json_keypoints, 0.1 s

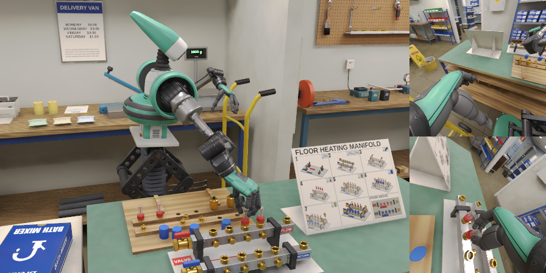R 121 -767 148, 0 0 -100, 81 -58 0, 12, tips 15 34 125, 24 61 125, 7 60 126, -10 40 66, -21 39 59. L 336 22 263, -39 -38 -84, -66 75 -3, 96, tips 15 12 123, 21 -106 124, 4 -106 125, -13 -107 122, -28 -104 102. Base. Camera -313 -1709 724, 29 90 -31, 95 -30 1
{"right": {"points": [121.3, -766.7, 268.0, 108.0, -757.5, 148.0, 134.0, -776.1, 148.0], "thumb": [14.7, 33.6, 124.6], "index": [24.0, 61.3, 125.2], "middle": [6.7, 59.8, 125.8], "ring": [-9.8, 40.5, 65.9], "little": [-21.1, 39.2, 59.4]}, "left": {"points": [382.3, 66.7, 364.4, 297.7, 65.1, 261.4, 374.4, -21.8, 265.1], "thumb": [15.1, 12.0, 123.1], "index": [21.1, -105.7, 124.2], "middle": [4.0, -106.2, 125.3], "ring": [-12.5, -106.9, 121.5], "little": [-28.1, -104.4, 102.2]}, "base": [0.0, 0.0, 0.000]}

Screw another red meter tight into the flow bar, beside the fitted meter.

{"right": {"points": [121.4, -766.8, 267.5, 111.3, -759.3, 147.6, 130.9, -774.4, 147.5], "thumb": [14.6, 36.4, 124.6], "index": [24.0, 57.4, 125.2], "middle": [6.7, 55.9, 125.7], "ring": [-10.0, 40.2, 65.6], "little": [-21.7, 39.3, 59.0]}, "left": {"points": [382.4, 66.6, 364.4, 297.8, 65.0, 261.4, 374.5, -21.9, 265.1]}}
